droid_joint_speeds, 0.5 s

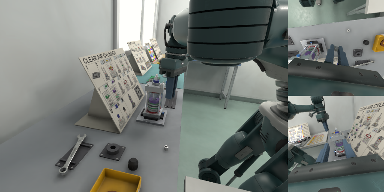R joints 29 68 -51 85 -12 71 -112, 424 -256 967, 12 99 -1, 99 -12 0, 40. L joints 82 31 -88 114 83 -92 62, 381 78 951, 1 1 -100, 36 93 1, 12. Torso joints 416. Base. Camera 376 608 1143, 16 -92 -37, -98 -20 7

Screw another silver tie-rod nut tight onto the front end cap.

[0.00, 0.01, 0.00, 0.01, 0.00, 0.00, 0.01, 0.63, 0.19, -0.63, 0.14, -0.56, 0.18, -0.16, 1.97, 1.00, -0.004, 0.000, 0.000, 0.000]
